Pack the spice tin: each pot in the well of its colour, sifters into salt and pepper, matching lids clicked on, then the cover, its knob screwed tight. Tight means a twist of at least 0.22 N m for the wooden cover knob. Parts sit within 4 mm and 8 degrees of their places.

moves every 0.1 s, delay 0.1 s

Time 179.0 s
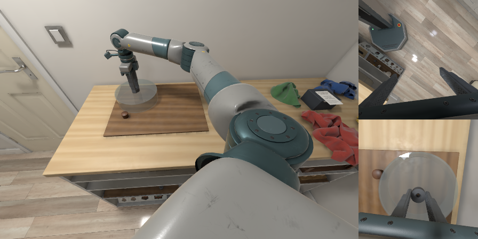C548 R439621416500600500506500600041e517559383 L371576201500600500436500423128e391502118 E449549

R503498499500500500490
R511493498500500500490
R523487496
R540481493
R556477491
R567477489
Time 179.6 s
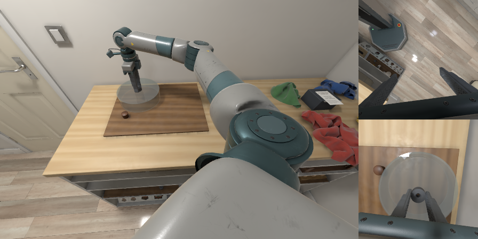C548 R444619415500600500506500600041e524558384 L371576201500600500436500423128e392502118 E449549

R573478488
R575480487
R575482487
R575482487499499500500
R575483487
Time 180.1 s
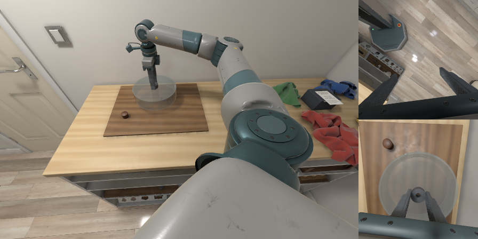C548 R470611411500600501506499600041e551555384 L370576201500600500436500423128e391502118 E449549

R576483487
R576484487
R576484487
R576485487
R576485487
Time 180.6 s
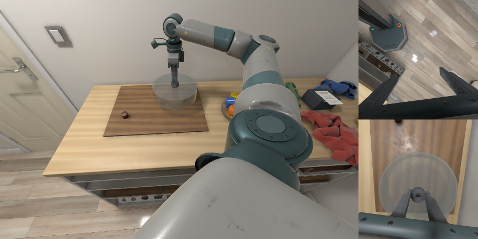C548 R496606406499600500505500600041e578552377 L370576201500600500436500423128e391502118 E449549

R576485487
R575485487
R575486487500500499500
R575486487e553492457
R575487487
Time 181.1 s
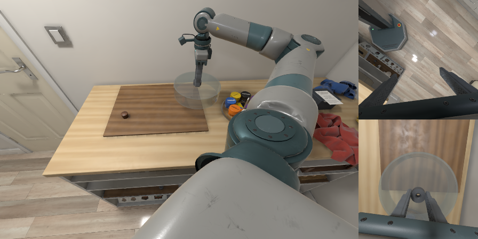C548 R528600401499600500505500600041e602547362 L370576201500600500436500423128e390502118 E449549

R575487487
R576489486
R576489486
R576490486500500500500
R576490487e534485446
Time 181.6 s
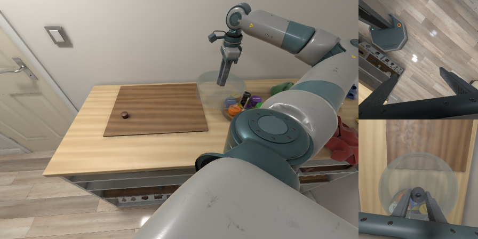C548 R554597397500600500505500600041e621545343 L370576201500600500436500423128e390502119 E449549

R575492487e529487449
R570493488e525489452
R563496489e520495459
R549500491e514497469
R535504493500500499500e510499477
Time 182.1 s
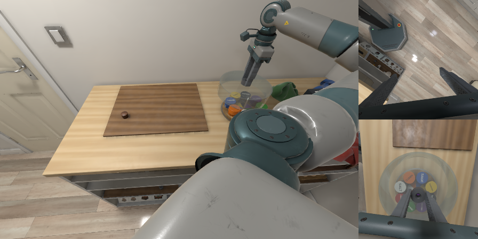C548 R585594392499600500504500600041e632541323 L370576201500600500436500423128e390502119 E449549

R520504495e505500488
hold
hold
hold
hold
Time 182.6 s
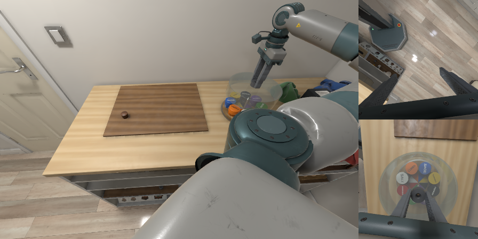C548 R594595391500600500504500600041e635540317 L370576201500600500436500423128e390502119 E449549

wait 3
R500498498
hold
hold
R500508498
R500520499
R500534499
R501542499e502509497
R501540499e502509497
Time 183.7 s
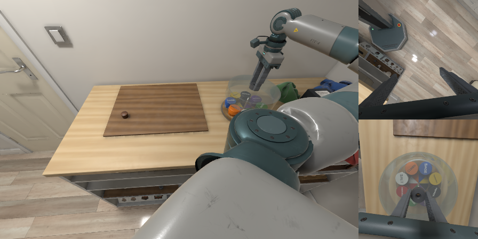C548 R594600390500600500504500600041e635541317 L370576201500600500436500423128e390502119 E449549

R500534499e501508499
R500527499e501506499
R500523498e500507501
R500520498e501505499
R500519499
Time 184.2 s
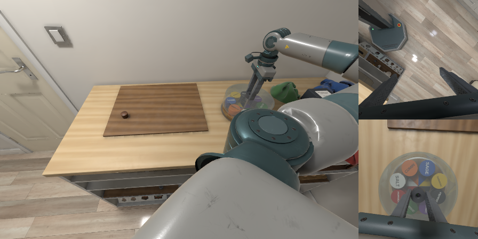C548 R594614390500600500505500600041e635544317 L370576201500600500436500423128e390502119 E449549

R500518499
R500518499500499500521
R500512499
R501507498
hold
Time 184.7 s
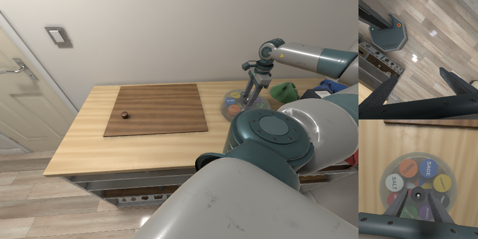C548 R594622391500600500504500600062e635546317 L370576201500600500436500423128e390502119 E449549

R499500498
R490495498
R478491498
R460489496e493502517
R444490495500500500494
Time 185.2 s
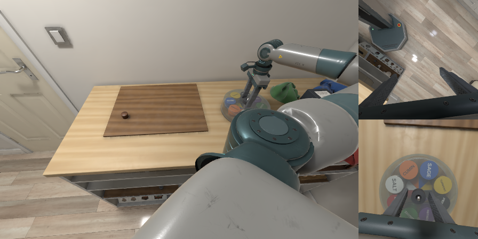C548 R592622390500600500504500600062e635545318 L370576201500600500436500423128e390502119 E449549

R433492494
R428494494
R427495493e477505543
R426496493
R426497492
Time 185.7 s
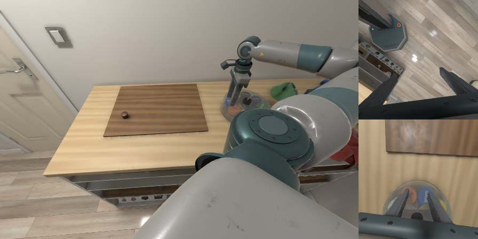C548 R570620389501600500504500600056e629546331 L370576201500600500436500423128e390502119 E449549

R426498493
R426498493
R426499492500499501500
R426499492e451509550
R427499492
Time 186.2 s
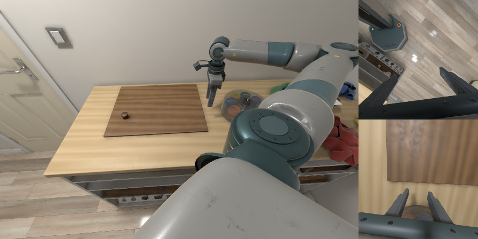C548 R538620387501600500504500600056e615548351 L370577201500600500436500423128e390502119 E449549

R427500493
R426500493
R426500493
R426501493
R426501493
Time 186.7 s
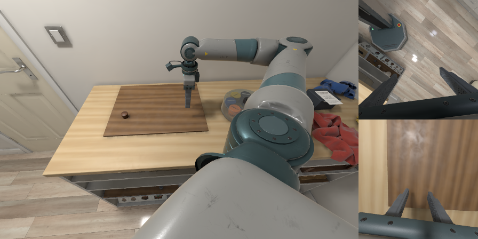C548 R510619384500600500503500600056e593550369 L370576201500600500436500423128e390502119 E449549

R426502493
R426502493
R426502493e426503523
R426502493501499501500
R427502493
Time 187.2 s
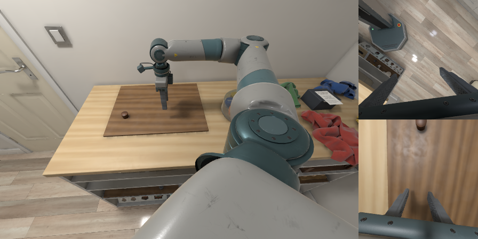C548 R481620382501600499503501600056e566553381 L370576201500600500436500423128e391502118 E449549

R427503493
R427504493
R427506493
R427507493
R433509493
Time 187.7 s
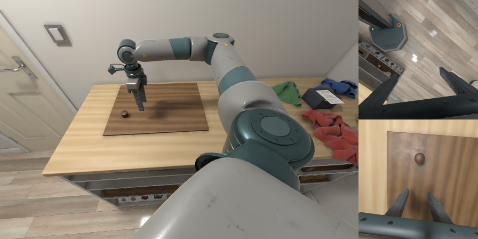C548 R452620380500600500502500600056e537553386 L370574201500600500436500423128e391501118 E449549

R440510494
R455511495500499501500
R469510497
R483507499
hold
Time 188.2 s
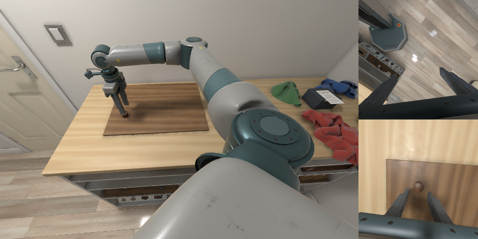C548 R431624378501600500502500600056e515555383 L371574201500600500436500423128e392501118 E449549

hold
R501500500
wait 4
R502499500
hold
hold
R502509500
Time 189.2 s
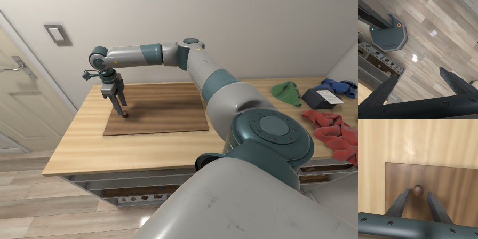C548 R428625378500600500501500600056e514556383 L370574201500600500436500423128e392502118 E449549

R502519500
R502526500
R501526500
R501519500
Re498502499
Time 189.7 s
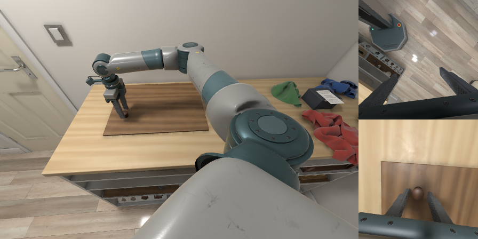C548 R428633379500600500501500600056e514559383 L370574201500600500436500423128e392502118 E449549

hold
R501500499500500500460
R501499499500500500460
R501499500500500500460
R501499500
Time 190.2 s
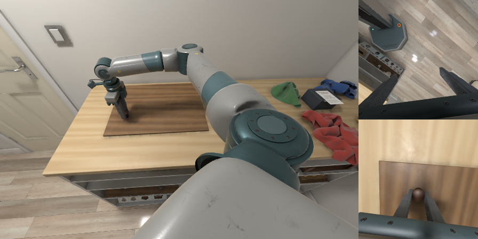C548 R428635378500600500501500600034e513561383 L371575201500600500436500423128e391502118 E449549

R503498500
R511493500500498500500
R522488501500496500500
R540483503500491500500
R556480504500487500500
R567480506500484500500
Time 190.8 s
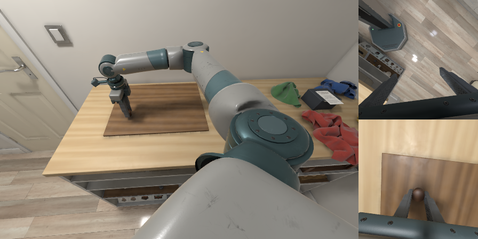C548 R436632379500600500496500600034e519559384 L371575201500600500436500423128e392502118 E449549

R572481506499482500500
R574482506499482499500
R575483505499481499500
R575484505500481499500
R575484505500481499500
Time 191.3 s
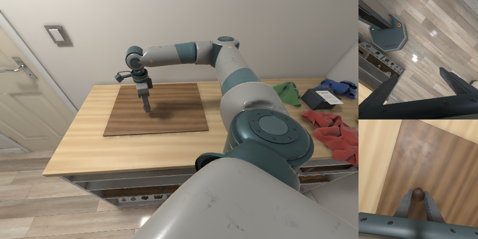C548 R463625381499600500472500596034e545555385 L370575201500600500436500423128e391502118 E449549

R575485505500482499500e570488485
R575485505499482499500
R575486505499482499500
R575486505499481500500
R575487504500481500500
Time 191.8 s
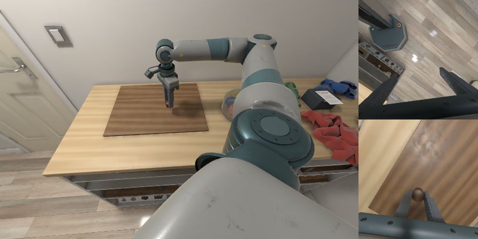C548 R491620383500600500449500586034e574552379 L370575201500600500436500423128e391502118 E449549

R575487504500481500500
R575488504500482499500
R575488505500482499500
R575488505500482499500
R575488505500481499500
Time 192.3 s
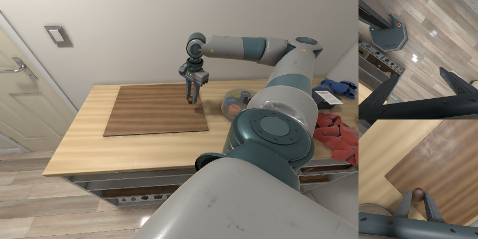C548 R517616385499600500431500572034e600549364 L370575201500600500436500423128e391502118 E449549

R575488505500481499500
R575489505500481499500
R575489505500482499500e542499451
R575490504500482500500e538501450
R575490505500482500500
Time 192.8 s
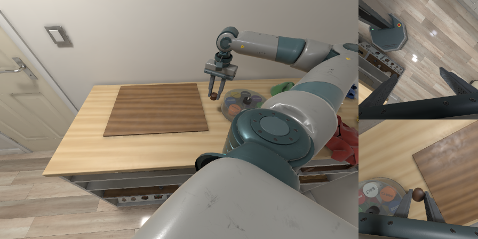C548 R549611388500600500414500551034e620548345 L370576201500600500436500423128e390502119 E449549

R575492504500481500500
R576493504500481499500
R575494504500481499500e522502459
R570495504501483499500
R563498504501485499500
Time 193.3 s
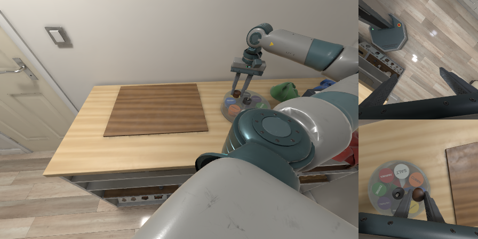C548 R578609390499600499404500527034e631548326 L370576201500600500436500423128e390502119 E449549

R549502503501488499500
R535504502500491499500
R520504501
hold
hold
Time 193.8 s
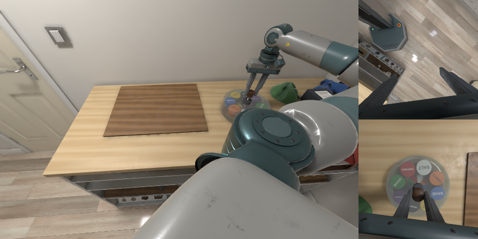C548 R594610391500600500401500514034e635548317 L370576201500600500436500423128e390502119 E449549

hold
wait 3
R499499498
hold
hold
hold
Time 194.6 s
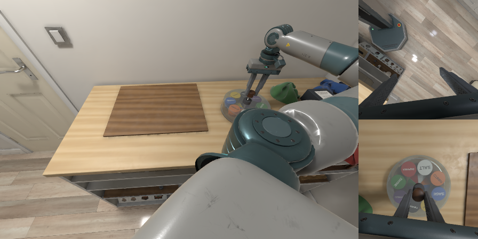C548 R594610391500600500401500514034e635548317 L370576201500600500436500423128e390502119 E449549

hold
R500503499
R499507499
R499511499
R500512499
R500512499
R500510499501503500500e502506498
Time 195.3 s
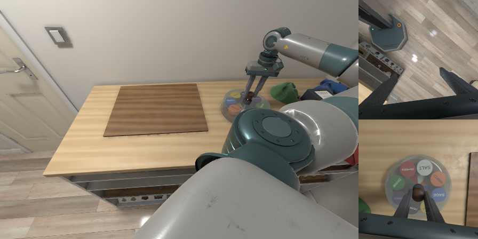C548 R594613391500600499401500514034e635548317 L370576201500600500436500423128e390502119 E449549

R500508498500521500500e501505499
R500504498500543501500e500504499
R500501497500560501500e500501500
R500501497500569501500
R499501498500572501500e500501500
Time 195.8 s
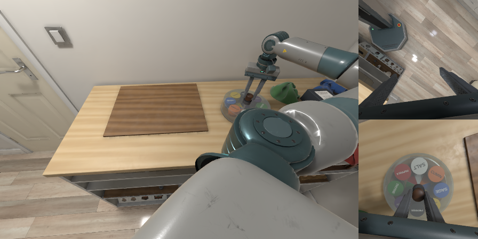C548 R594616391500600500411500546034e635550317 L370576201500600500436500423128e390502119 E449549

R499501498500573501500
R499501498500573501500e501503500
R499501498500574500500
R499501498500574500500e501502499
R499501498500574500500
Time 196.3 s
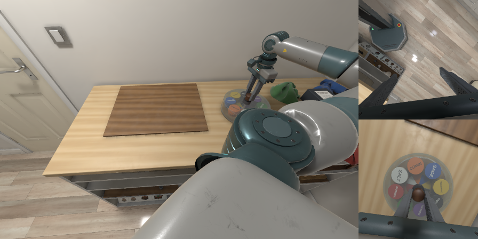C548 R594616391500600500487500599034e635549317 L370576201500600500436500423128e390502119 E449549

R499501499501573500500e500501500
R499501499501573500500
R499501499501574500500e501503499
R499501499501574500500
R499500499501574500500e500502500
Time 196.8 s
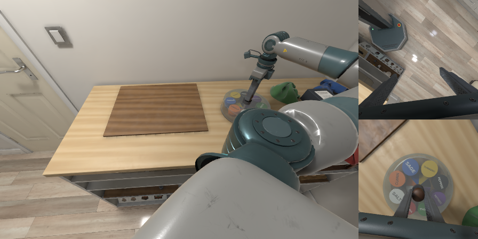C548 R594616391500600500575500566034e635549317 L370576201500600500436500423128e390502119 E449549

R499500500500574500500
R500500500500574500500e500502501
R500500500500574500500
R500500500500573499500e500501501
R500500500500573499500
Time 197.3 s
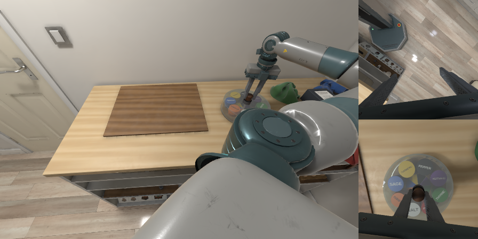C548 R594616391499600500596500473034e636549317 L370576201500600500436500423128e390502119 E449549

R500500500500573499500e500500501
R500500499500573499500
R501500499500573500500e500501500
R501500499500573500500
R501500499499573500500e500502501
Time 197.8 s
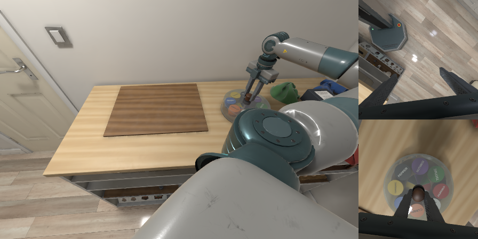C548 R594616391500600500531501405034e636549316 L370576201500600500436500423128e390502119 E449549

R501500499499570500500
R501500499499552500500
hold
hold
hold
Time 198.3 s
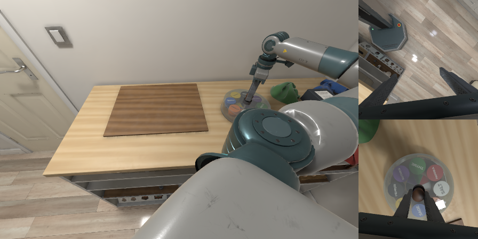C548 R594616391500600500452500412034e636549317 L370576201500600500436500423128e390502119 E449549

R501500498
hold
R501500498500500500514
R501500498500500500513
hold
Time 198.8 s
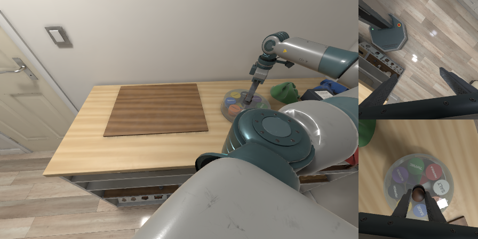C548 R594616391500600500449500414048e636549316 L370576201500600500436500423128e390502119 E449549

hold
R500499499500497500500
R500499499500478500500e499501502
R500499499500457500500e500504501
R500499499500439500500
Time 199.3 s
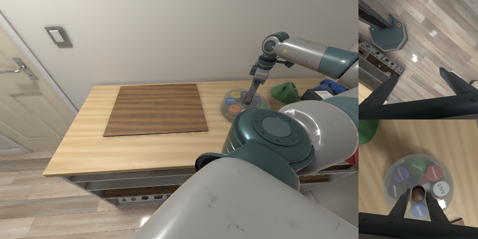C548 R594616391500600500458500409047e636548316 L370576201500600500436500423128e390502119 E449549

R500499499500431500500e500503501
R500499499500427500500
R500499499500426500500e500500500
R500499499500426500500
R500499499500426500500e500502501
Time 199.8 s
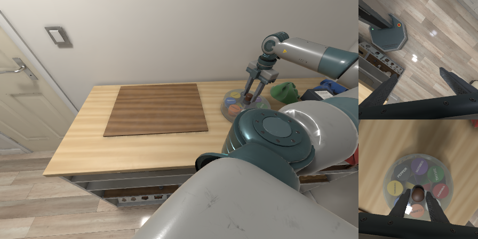C548 R594616390500600500548500412047e636549317 L370576201500600500436500423128e390502119 E449549

R500499499500426500500
R501499499500426500500e500504501
R501499499500426500500
R500499499500426500500e501503500
R500499499500426500500
